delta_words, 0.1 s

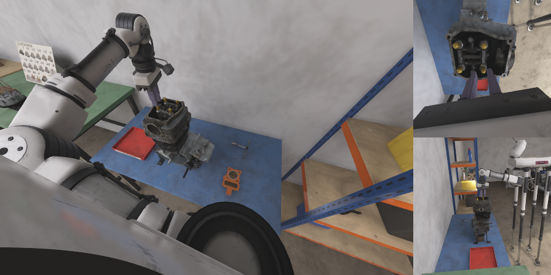R -196 319 456, -2 100 0, -10 0 -99, 22. Base. Head 21 50. Camera 795, 0 77 64, 100 0 0

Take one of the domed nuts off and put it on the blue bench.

R down 5 B500500500 E501500
